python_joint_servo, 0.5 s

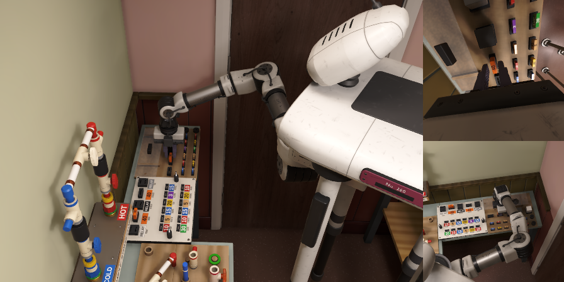R joints 51 100 -109 97 -82 70 100, 763 -48 42, 0 1 -100, -84 -55 -1, 21. Torso joints 618. Base. Camera -33 845 1156, 42 -62 -66, -82 -57 1
arm.servo_j([0.893, 1.749, -1.897, 1.700, -1.423, 1.222, 1.741])
arm.gripper.move(0.021)
torso.move(0.618)
base.move(0.000, 0.000, 0.000)

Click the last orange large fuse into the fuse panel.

arm.servo_j([0.889, 1.737, -1.911, 1.698, -1.436, 1.211, 1.745])
arm.gripper.move(0.015)
